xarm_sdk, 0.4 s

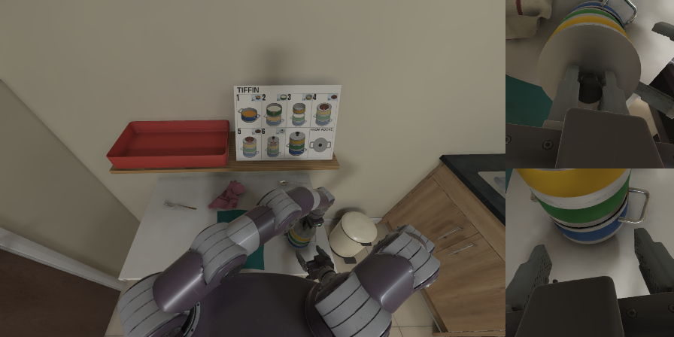R 304 -251 63, 79 21 -57, 25 -97 -1, 90. L 391 -234 160, 4 6 -100, -97 -26 -5, 24. Base. Head 0 48. Camera 20 -3 944, 67 0 -74, 0 -100 0
right.set_servo_cartesian([304.5, -251.0, 63.1, -178.9, -55.1, 13.7])
right.set_gripper_position(814)
left.set_servo_cartesian([391.3, -234.0, 159.6, -177.2, 2.8, -75.0])
left.set_gripper_position(220)
base.move(0.0, 0.0, 0.0)
head.move(-0.1, 48.0)

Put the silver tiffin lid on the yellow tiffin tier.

right.set_servo_cartesian([304.8, -251.4, 63.0, -178.8, -55.1, 13.6])
left.set_servo_cartesian([391.2, -233.0, 165.4, -177.7, 2.6, -75.0])
left.set_gripper_position(0)
base.move(0.2, 0.1, 0.0)
